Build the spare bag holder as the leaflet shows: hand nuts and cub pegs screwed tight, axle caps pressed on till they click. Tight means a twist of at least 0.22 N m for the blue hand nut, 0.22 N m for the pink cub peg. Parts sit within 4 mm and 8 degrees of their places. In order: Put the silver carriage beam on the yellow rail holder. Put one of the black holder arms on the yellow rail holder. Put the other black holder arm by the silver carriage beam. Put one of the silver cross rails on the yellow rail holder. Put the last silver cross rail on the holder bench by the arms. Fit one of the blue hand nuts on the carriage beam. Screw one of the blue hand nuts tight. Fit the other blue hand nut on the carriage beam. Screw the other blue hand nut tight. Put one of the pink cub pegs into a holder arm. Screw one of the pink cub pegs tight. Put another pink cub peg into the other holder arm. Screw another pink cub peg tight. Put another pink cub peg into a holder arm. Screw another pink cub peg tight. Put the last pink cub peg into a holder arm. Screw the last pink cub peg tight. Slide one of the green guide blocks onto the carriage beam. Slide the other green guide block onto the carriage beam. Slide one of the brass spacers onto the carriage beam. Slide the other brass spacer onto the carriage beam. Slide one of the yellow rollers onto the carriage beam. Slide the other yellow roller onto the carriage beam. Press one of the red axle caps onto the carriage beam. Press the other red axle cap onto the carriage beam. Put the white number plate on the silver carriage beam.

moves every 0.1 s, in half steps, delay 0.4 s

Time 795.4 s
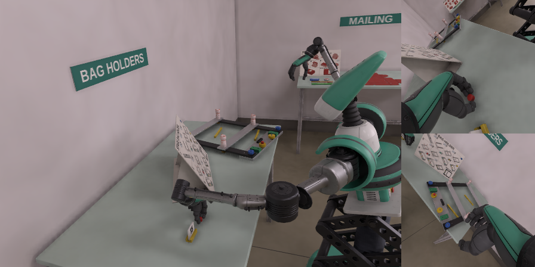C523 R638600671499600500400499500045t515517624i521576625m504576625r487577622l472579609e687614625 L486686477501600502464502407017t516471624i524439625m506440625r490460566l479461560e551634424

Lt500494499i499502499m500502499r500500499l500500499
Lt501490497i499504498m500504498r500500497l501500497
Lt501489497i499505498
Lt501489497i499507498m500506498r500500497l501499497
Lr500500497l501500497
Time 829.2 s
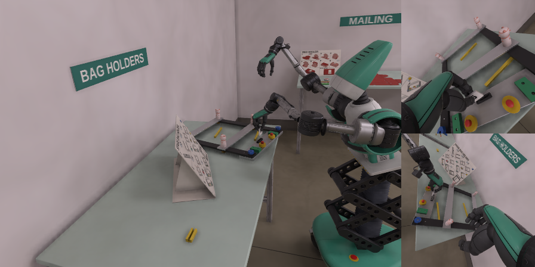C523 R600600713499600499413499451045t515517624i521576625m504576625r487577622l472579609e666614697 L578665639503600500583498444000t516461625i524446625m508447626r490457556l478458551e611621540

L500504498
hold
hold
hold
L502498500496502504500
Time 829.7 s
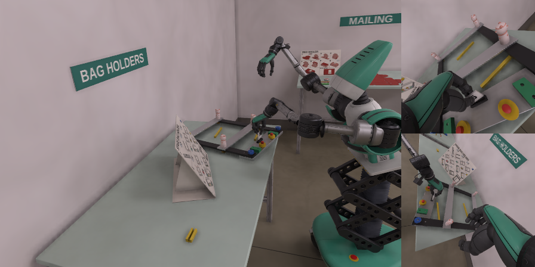C523 R600600712499600499413499451045t515517624i521576625m504576625r487577622l472579609e666614697 L578671641502600501583499444000t516461625i524446625m508447626r490457556l478458551e611624541

L502500500491506509500
L504500500487508511500
L504498498485508511500
L502498498489506511500
L502498498493504509500
L502502500496502504500
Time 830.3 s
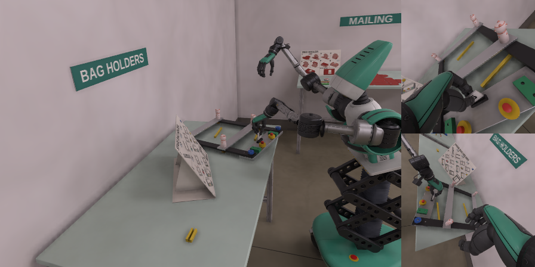C523 R600600712499600499413499451045t515517624i521576625m504576625r487577622l472579609e666614697 L578672641499600498582500442000t516461625i524446625m508447626r490457556l478458551e611624542

hold
L500504500
hold
L500504500t500481492i498508497
L500504500
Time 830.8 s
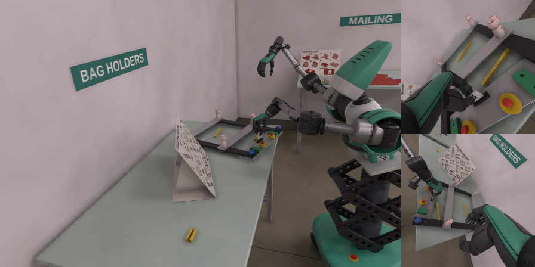C523 R600600712499600499413499451045t515517624i521576625m504576625r487577622l472579609e666614697 L578672640491599490579501438000t516461625i524446625m508447626r490457556l478458551e612622544

L502504500e500496502
L502504500e500496502
L502506500e500498502
hold
hold
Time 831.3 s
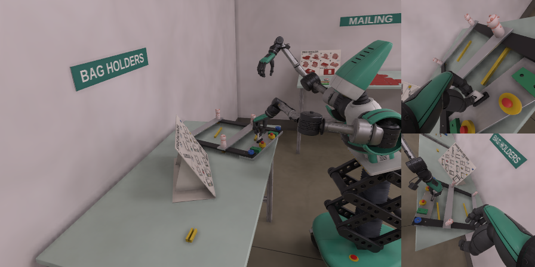C523 R600600712499600499413499451045t515517624i521576625m504576625r487577622l472579609e666614697 L578673641491599490579501438000t516461625i524446625m508447626r490457556l478458551e612622544

hold
L500500502
L500496502
L502494502496504500500
L502492500494506501500
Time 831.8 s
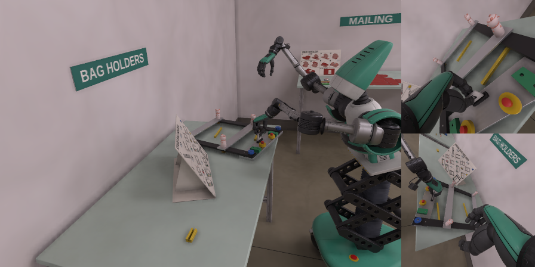C523 R600600712499600500413499451045t515517624i521576625m504576625r487577622l472579609e666614697 L578673640491599490579501438000t515461625i524446625m508447626r490457556l478458551e612622544

L502494500494506501500
hold
L500500500
L498502500
L500504500
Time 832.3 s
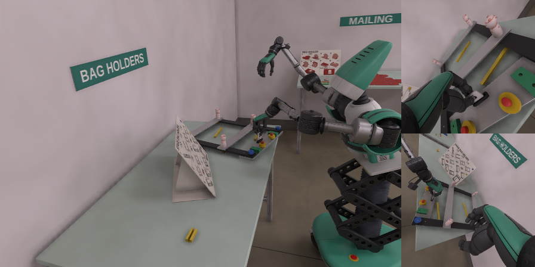C523 R600600712499600499413499451045t515517624i521576625m504576625r487577622l472579609e666614697 L578672641491599488577500436000t516461625i524446625m508447626r490457556l478458551e612621545

hold
L500504498
L500504498
L500504500
L500504500
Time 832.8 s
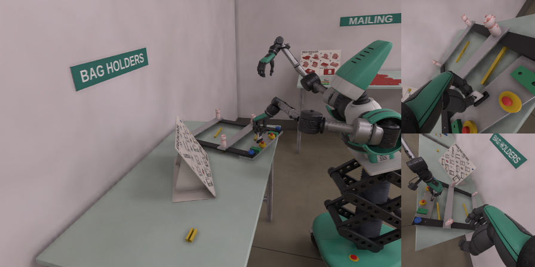C523 R600600712499600499413499451045t515517624i521576625m504576625r487577622l472579609e666614697 L578672641490599487576499436000t516461625i524446625m508447626r490457556l478458551e612621545

hold
L502502500
hold
hold
L502500502504500500500
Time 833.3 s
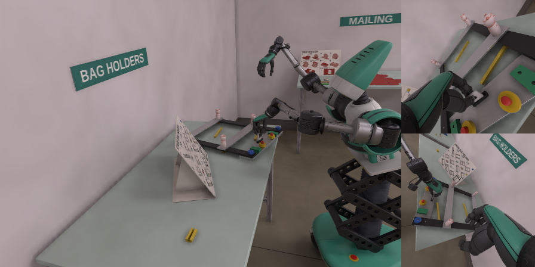C523 R600600712499600499413499451045t515517624i521576625m504576625r487577622l472579609e666614697 L578674641490599487576499436000t516461625i524446625m508447626r490457556l478458551e612622545

L502500502506500497500
L502500502506498495500
L502500504506500495500
L502500504506500495500
L500500500506500495500
L500500498508500495500
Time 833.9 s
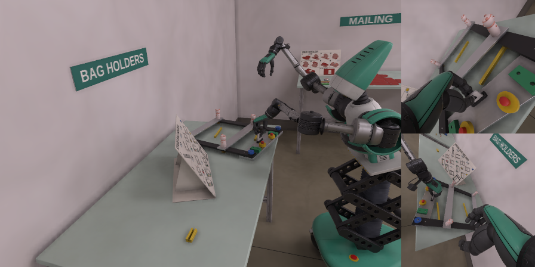C523 R600600712499600499413499451045t515517624i521576625m504576625r487577622l472579609e666614697 L578674641492599490577500436000t516461625i524446625m508447626r490457556l478458551e612623544

L498502496510500495500
L497504494509500493500
L497506494509500493500
L497508494509500493500
L498508496508500495500
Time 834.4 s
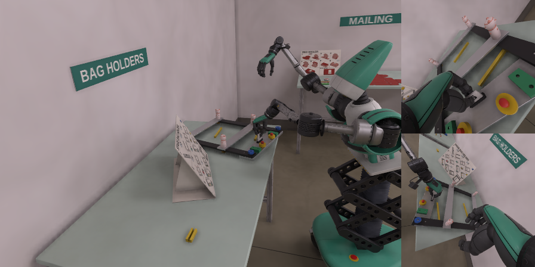C523 R600600712499600499413499451045t515517624i521576625m504576625r487577622l472579609e666614697 L578674642495600494577500436000t516461625i524446625m508447626r490457556l478458551e611624543

L498506496
L498504498
hold
hold
L502502500
